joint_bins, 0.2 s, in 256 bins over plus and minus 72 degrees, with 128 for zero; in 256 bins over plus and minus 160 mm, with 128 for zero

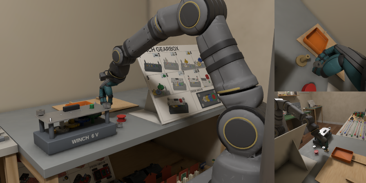R joints -10 19 -12 97 0 28 7, 577 1 53, -1 0 -100, 99 -12 -1, 15, tips 13 26 104, 20 54 105, 6 54 105. Torso joints 387. Base. Camera -160 508 290, 73 -65 -20, -67 -75 -1

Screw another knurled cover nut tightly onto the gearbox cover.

146 126 145 125 150 140 82 3 128 128 128 128 128 128 128 128 128 128 128 128 128
